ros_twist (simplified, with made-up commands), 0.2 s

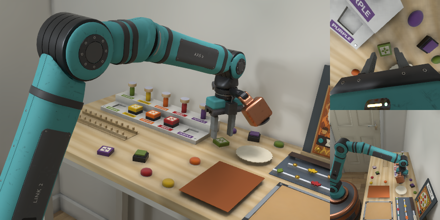R 823 -134 838, -2 -3 -100, 88 -48 0, 50. Base. Camera -275 -630 1380, 78 51 -37, 56 -83 5

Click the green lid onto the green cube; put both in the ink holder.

twist: {linear: {x: 0.000, y: 0.003, z: -0.052}, angular: {x: 0.00, y: 0.00, z: 0.00}}
gripper: {position: 0.050}
cmd_vel: {linear: {x: 0.000, y: 0.000}, angular: {z: 0.00}}
